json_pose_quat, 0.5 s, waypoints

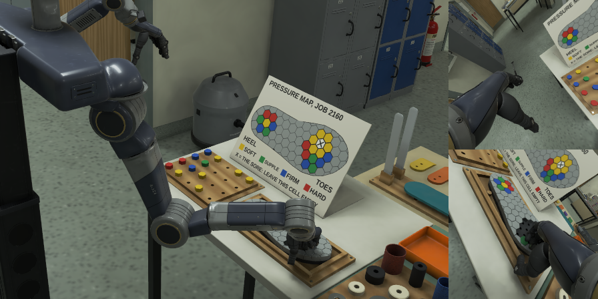R 432 -462 879, 2 0 -100, 85 52 2, 20, tips 17 22 106, 17 71 105, 6 43 74, -10 40 66, -21 39 59. L 472 252 1170, 0 0 -100, -100 0 0, 96, tips 15 12 123, 21 -106 124, 4 -106 125, -13 -107 122, -28 -104 102. Base. Camera -509 -1211 1846, 58 65 -49, 76 -64 6
{"right": {"position": [0.432, -0.462, 0.879], "rotation": [0.008, 0.490, 0.872, 0.006], "gripper": 0.020, "thumb": [0.017, 0.022, 0.106], "index": [0.017, 0.071, 0.105], "middle": [0.006, 0.043, 0.074], "ring": [-0.010, 0.040, 0.066], "little": [-0.021, 0.039, 0.059]}, "left": {"position": [0.472, 0.252, 1.170], "rotation": [0.002, 0.707, -0.707, 0.000], "gripper": 0.096, "thumb": [0.015, 0.012, 0.123], "index": [0.021, -0.106, 0.124], "middle": [0.004, -0.106, 0.125], "ring": [-0.013, -0.107, 0.122], "little": [-0.028, -0.104, 0.102]}, "base": [0.000, 0.000, 0.000]}

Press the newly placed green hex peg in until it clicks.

{"right": {"position": [0.430, -0.458, 0.892], "rotation": [0.000, 0.490, 0.872, 0.000], "gripper": 0.022, "thumb": [0.016, 0.021, 0.107], "index": [0.016, 0.074, 0.112], "little": [-0.021, 0.039, 0.060]}, "left": {"position": [0.473, 0.250, 1.170], "rotation": [0.001, 0.707, -0.707, 0.000]}}
